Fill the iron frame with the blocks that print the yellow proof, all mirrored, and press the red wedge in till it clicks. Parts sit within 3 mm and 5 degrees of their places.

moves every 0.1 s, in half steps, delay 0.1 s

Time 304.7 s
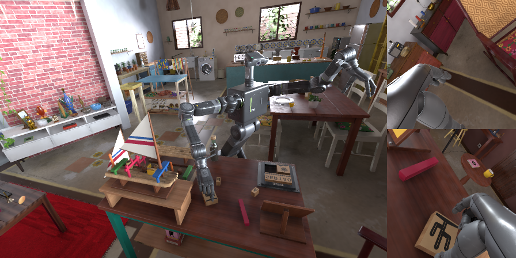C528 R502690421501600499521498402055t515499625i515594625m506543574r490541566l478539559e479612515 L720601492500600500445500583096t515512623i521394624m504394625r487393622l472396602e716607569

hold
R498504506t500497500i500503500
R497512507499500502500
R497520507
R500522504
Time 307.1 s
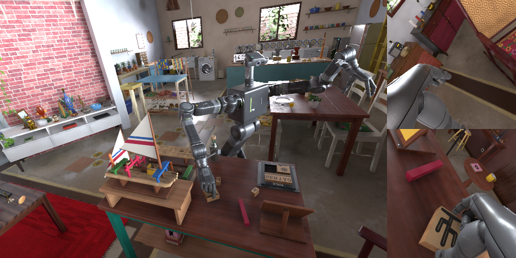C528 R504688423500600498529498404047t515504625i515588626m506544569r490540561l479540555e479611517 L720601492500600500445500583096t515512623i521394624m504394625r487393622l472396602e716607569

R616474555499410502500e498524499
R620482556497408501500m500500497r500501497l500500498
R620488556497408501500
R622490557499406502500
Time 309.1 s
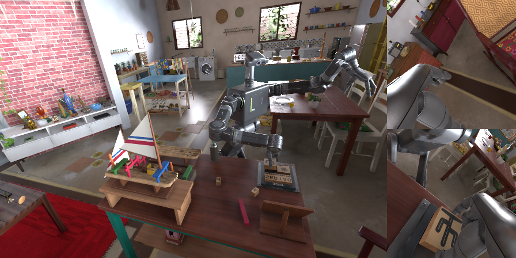C528 R597685465507600499534498594047t515504625i515588626m506545563r490543556l478541551e521629475 L720601492500600500445500584096t515512623i521394624m504394625r487393622l472396602e716607569

hold
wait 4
R499500502
R499504502
R500508500
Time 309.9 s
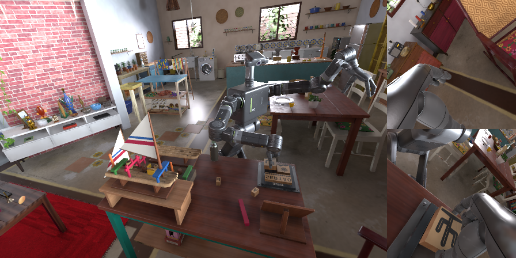C528 R597685465507600499534498594047t515504625i515588626m506545563r490543556l478541551e521629475 L720601492500600500445500583096t515512623i521394624m504394625r487393622l472396602e716607569

R502510501501500498500
R502510501
R504508501
R506504500
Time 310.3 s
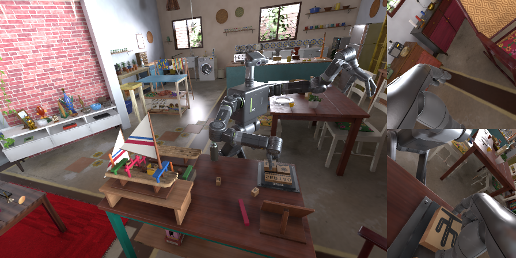C528 R597687464508600499534498594047t515504625i515588626m506545563r490543556l478541551e521630475 L720601492500600500445500583096t515512623i521394624m504394625r487393622l472396602e716607569

R509502499
R507504498
R504508501499500502500
R501510503500500504500
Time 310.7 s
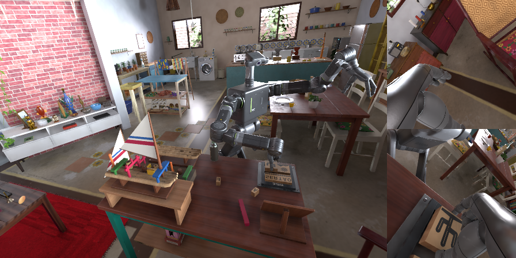C528 R599689464508600499534498594047t515504625i515588626m506545563r490543556l478541551e523631474 L720601492500600500445500583096t515512623i521394624m504394625r487393622l472396602e716607569

R503510503502500507500
R503508503503500510500
R501508503503500508500
R501510503502500507500
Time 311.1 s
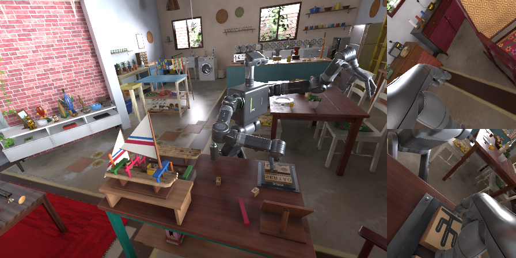C528 R599691464503600501534498594047t515504625i515588626m506545563r490543556l478541551e525632474 L720601492500600500445500583096t515512623i521394624m504394625r487393622l472396602e716607569

R501510503
R501506503
R499502502500500500500
hold
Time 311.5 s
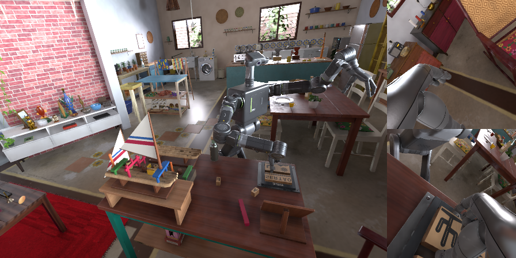C528 R599693464501600502534498594047t515504625i515588626m506545563r490543556l478541551e527633473 L720601492500600500445500583096t515512623i521394624m504394625r487393622l472396602e716607569

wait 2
Rt500506500i501495500
R499496504t499500500i500499500
Rt500499500i500501500
R499494504t500498500i500501500
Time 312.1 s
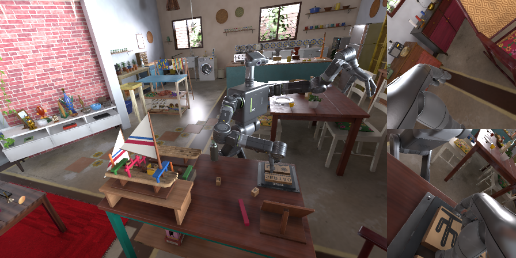C528 R599694464501600502534498594048t515504625i515589626m506545563r490543556l478541551e527633473 L720601492500600500445500583096t515512623i521394624m504394625r487393622l472396602e716607569

R500490504t501498500i500502500
R500484504t500497500i500503500
R499476502
R494468498500502500500t500499500i500502500m500500501r500500501l500500501
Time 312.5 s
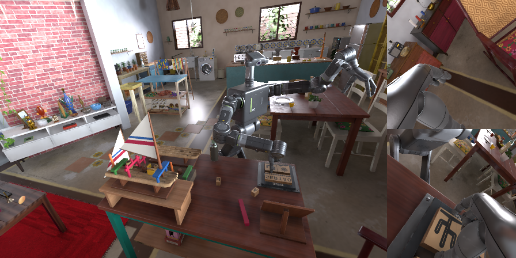C528 R599692465501600502534498594052t515501625i515591626m506545563r490543556l478541551e527632473 L720601492500600500445500583096t515512623i521394624m504394625r487393622l472396602e716607569

R480456486499510497500i500502500m500499505r500500503l500499503
R458450471498522495500m500500506r500499504l501497504e451474516
R424458446497540490500m500500506r500498507l501498505e421472532
R396474424496554488500i500501500m500500506r500499504l500499503
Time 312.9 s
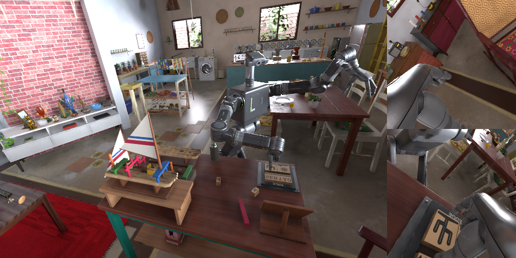C528 R596686462502600501538498592054t515500625i515593626m506544566r490542558l478541552e522629475 L720601492500600500445500583096t515512623i521394624m504394625r487393622l472396602e716607569

R381488408492562486500t500499500m500499505r500501503l500500502
R379496403490564488500r500500502l501500502
R383500398489566489500r500500502l501500502
R387504397486564491500m500500501
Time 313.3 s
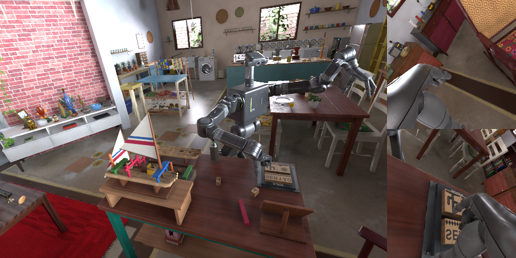C528 R573681444510599494573497569055t515499625i515595626m506543573r490542563l478539557e504626485 L719601492500600500445500583096t515512623i521394624m504394625r487393622l472396602e716607569

R390506394486564492500r500500501l500500502
R393508393485564494500r500499501
R402510392487560495500
R416514395486554497500r500499501e511500489
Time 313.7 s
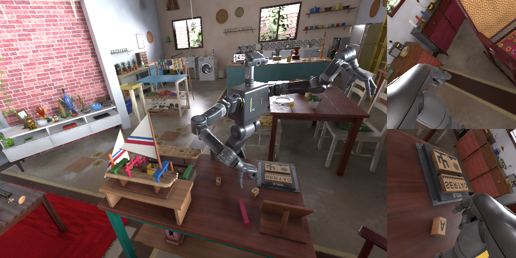C528 R551683422511598481595496531055t515499625i515595626m506543574r490541565l479539559e497625491 L720601492500600500445500583096t515512623i521394624m504394625r487393622l472396602e716607569

R441518409489540500500e527506480
R460520425491530501500
R482522451496516500500
R496518471497508501500
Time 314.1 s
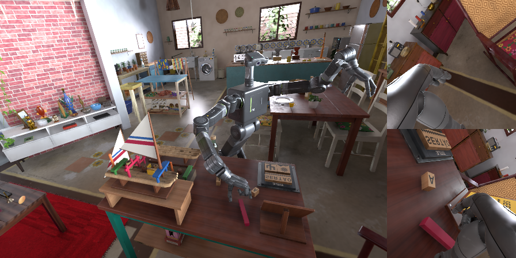C528 R537687403505596472600495501055t515499625i515595626m506543574r490540566l478539560e501627487 L720601492500600500445500583096t515512623i521394624m504394625r487393622l472396602e716607569

R502508488
hold
hold
hold
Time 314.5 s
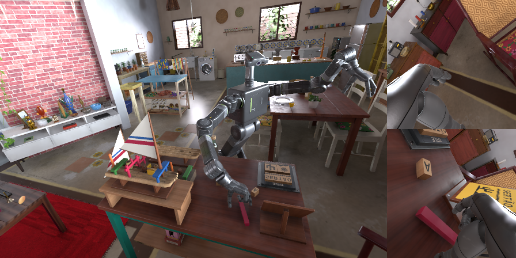C528 R536689398503596471600496498055t515499625i515595626m506543574r490540566l478539560e505629484 L720601492500600500445500583096t515512623i521394624m504394625r487393622l472396602e716607569

hold
R506500500498500499500t500505500i500495500
R510502497t500511500i500490500
R512506496t500511500i500489500
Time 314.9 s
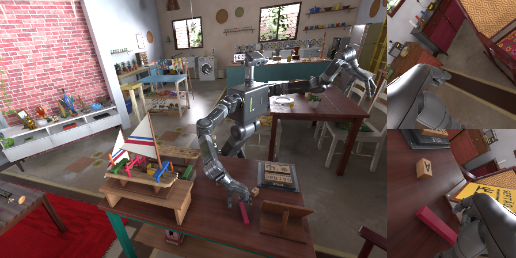C528 R536689398503596471600496498054t515499625i515594626m506543574r490540566l478539560e505629484 L720601492500600500445500583096t515512623i521394624m504394625r487393622l472396602e716607569

R513510494t500511500i500489500
R511514493t500510500i500489500
R508514495t500510500i500488500
R506514496t500509500i500495500
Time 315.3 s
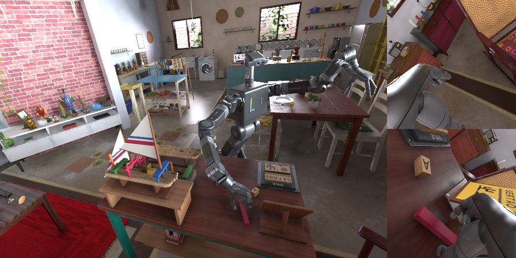C528 R538692396504595470600495498033t515513625i515580626m506543574r490540566l478539560e507630483 L720601492500600500445500583096t515512623i521394624m504394625r487393622l472396602e716607569

R504514500t500499500
R502510501t501503499i501493499m500500499r500500499l500500499
R502506501t500501500i500497500m500501500r500501500l501500500
hold
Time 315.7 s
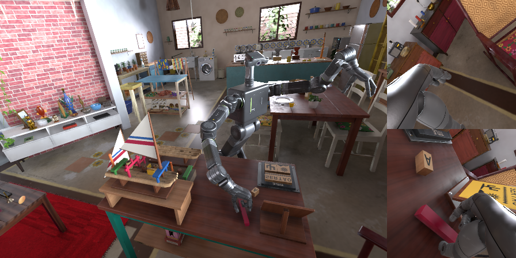C528 R539695395504595471600496498025t515518625i515573626m506543574r490540566l478539560e510632481 L720601492500600500445500583096t515512623i521394624m504394625r487393622l472396602e716607569

R501498503t500506499i500495499m500500499r500500499l500500499
Rt500501500i500499500m500500501r500499500l500501500
Rt500501500i500501500l500501500
Rm500500501r500500501l500500501
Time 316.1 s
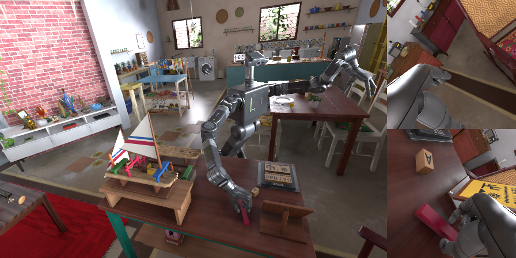C528 R539696395504595470600495498017t515523624i515568625m506544573r490540565l479539559e510632481 L720601492500600500445500583096t515512623i521394624m504394625r487393622l472396602e716607569

hold
hold
R500496504
hold
hold
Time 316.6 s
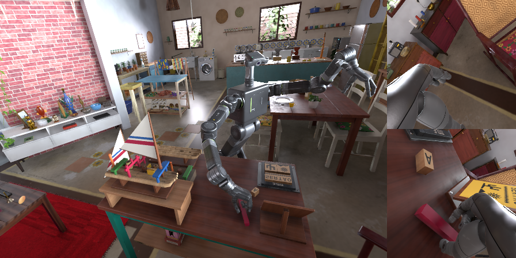C528 R539696395504595470600495498020t515522624i515571625m506544575r490540566l478539560e510632481 L720601492500600500445500583096t515512623i521394624m504394625r487393622l472396602e716607569

hold
R500498504499498502500t500506500i500494500
Rt500512500i500489500
R501496503501498503500t500504499i500496499m500500499l501500499
R501496503t501508498i501492498m500500497r500501498l501500498
Rt500499500i500498500m499500500r500501500l501500500
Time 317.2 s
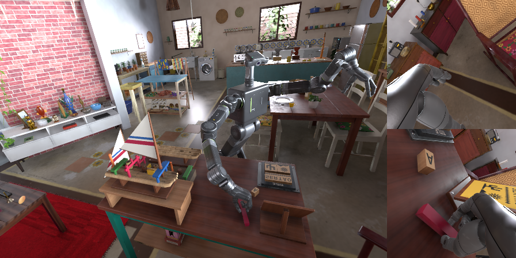C528 R539696395503596471600497499008t515530624i515563626m506544574r490540566l478539560e510632481 L720601492500600500445500583096t515512623i521394624m504394625r487393622l472396602e716607569

R500496504t500504499i500494499r500500499
R499486504t501508498i501491498m500500498r500500498l500501498
R500472506t501512497i502489497r500500497l500500497
R506450517498496499500m501500497r500500497
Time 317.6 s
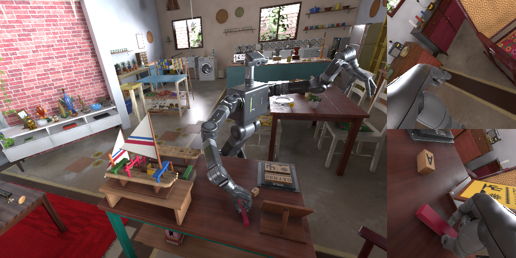C528 R539695395503596471600497499007t515530624i515561625m506543573r490540565l479539559e511632481 L720601492500600500445500583096t515512623i521394624m504394625r487393622l472396602e716607569

R516436538500488500500m500500497r500500497l501500498
R532438579500474500500m500500497r500500497l501501498
R547452618500460500500m500500497l501501498
R560468641500452500500m500500497r500500497l500500498
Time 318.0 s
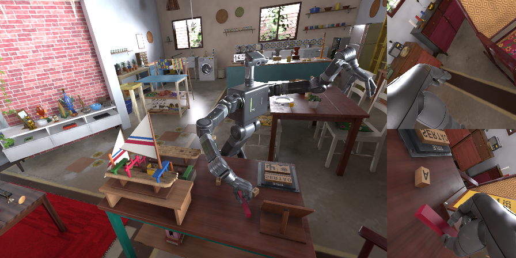C528 R542685402505596471600497507006t515531624i516561625m506544569r490540561l479540555e503627486 L720601492500600500445500583096t515512623i521394624m504394625r487393622l472396602e716607569

R567476643500448500500
R578486639503448499500t501510497m500500497r500501497l500500498
R588490634503446499500
R597494622503448499500m500500497l500501498
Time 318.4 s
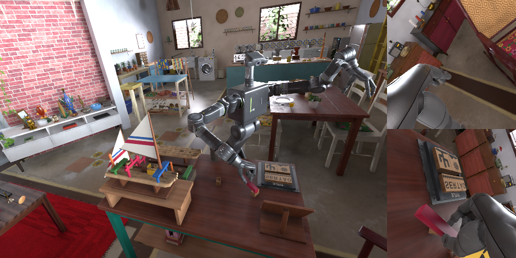C528 R555680430514595473592498540006t515531624i516561625m506544566r490540558l479540553e492623496 L720601493500600500445500583096t515512623i521394624m504394625r487393622l472396602e716607569

R605496617501446498500
R617498609501446498500m500501498r499501499l500501499e534510462
R621500599500448500500e552514449
R627502589500448500500e574516434
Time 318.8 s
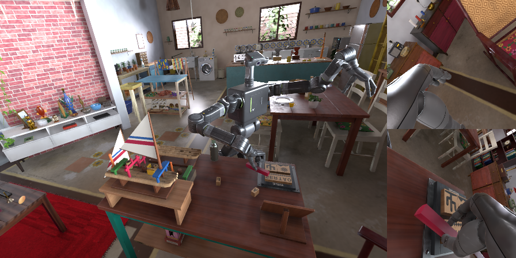C528 R576680453522595481572497570006t515531624i516561625m506544563r490541557l479541551e494624493 L720601492500600500445500583096t515512623i521394624m504394625r487393622l472396602e716607568

R631508584502450501500
R619512569503456499500
R600516557501464498500
R565520538501476498500
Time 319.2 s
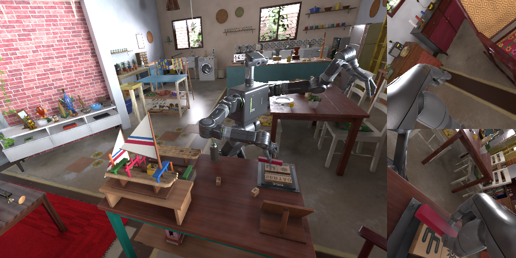C528 R601682469527596490545497589007t515531624i516561625m506545562r490542556l478541551e510628480 L720601492500600500445500583096t515512623i521394624m504394625r487393622l472396602e715607568

R533520521500488500500
R509512510
hold
R499498502
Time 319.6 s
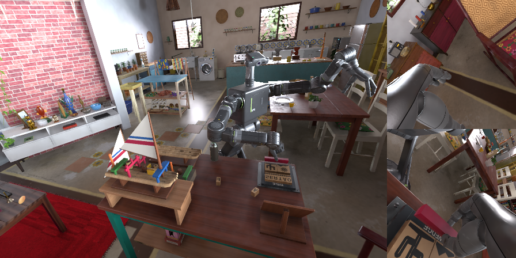C528 R610686474528596493534497594007t515531624i516561625m506545562r490542556l478541551e519631476 L720601492500600500445500583096t515512623i521394624m504394625r487393622l472396602e716607568

hold
hold
hold
hold
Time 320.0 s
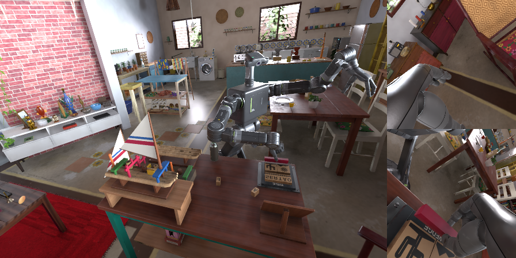C528 R610686474528596493534497594007t515531624i516561625m506545562r490542556l478541551e519631476 L720601492500600500445500583096t515512623i521394624m504394625r487393622l472396602e716607568

R499498502
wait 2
R501504498504500500500
R501510496509502499500
R503514497507502498500
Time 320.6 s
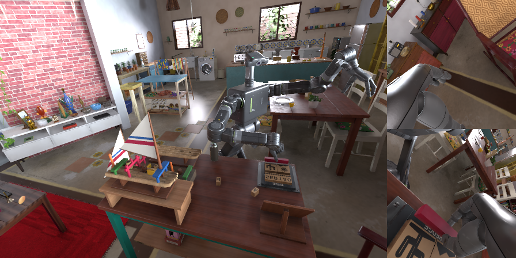C528 R610687473529596495534495594007t515531624i516561625m506545562r490542556l478541551e519631476 L720601492500600500445500583096t515512623i521394624m504394625r487393622l472396602e716607568

R503514499
R500510496
R498506495
R497502492t502509498i501489496r500501499l500501500
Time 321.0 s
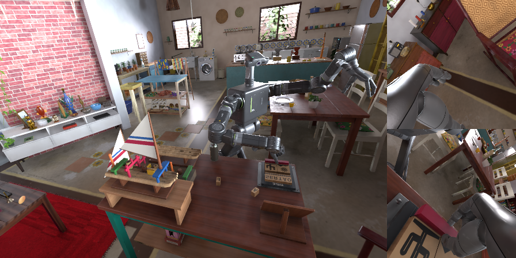C528 R610690472529596497535493593007t515531624i516561625m506545562r490542556l478541551e520633476 L720601492500600500445500583096t515512623i521394624m504394625r487393622l472396602e716607568

R495500490
R494498487
R495498490
R497498492
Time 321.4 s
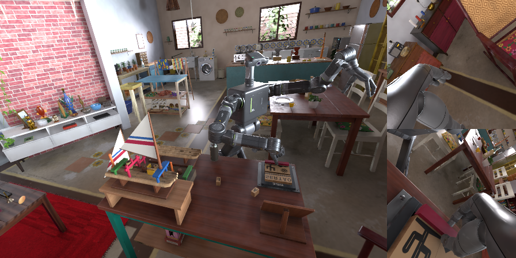C528 R610690470529596497535493593007t516530624i516561625m506545562r490543556l478542551e520633476 L720601492500600500445500583096t515512623i521394624m504394625r487393622l472396602e716607568

R498498495
R499498497
R498500499
R499502502
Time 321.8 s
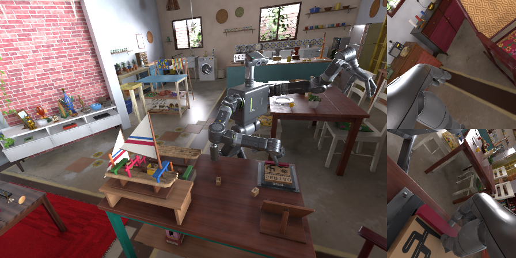C528 R609690469529596497535493593007t516530624i516560625m506545562r490543556l478542551e521633476 L720601492500600500445500583096t515512623i521394624m504394625r487393622l472396602e716607568

R499504502
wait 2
R501502503497498503500
R500500504492496505500e506490496
R502500505489496507500
